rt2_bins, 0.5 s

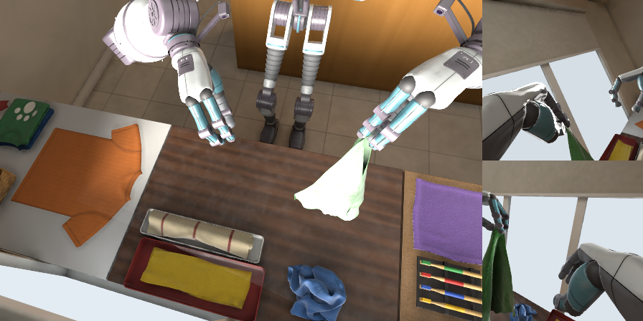R 789 -34 1284, 31 51 -81, 89 15 44, 34, tips 22 31 153, 30 85 155, 6 85 155. L 799 231 1375, 40 -44 -80, -72 39 -58, 0, tips 17 -54 152, 32 -61 155, 5 -62 155. Base. Camera 1101 118 1812, -42 -17 -89, -26 96 -7

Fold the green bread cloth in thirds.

0 125 128 100 185 156 132 182 128 128 128 128 128 128 128 128 128 129 119 144 149 126 108 255 128 128 128 128 128 128 128 128 128 128 128 128
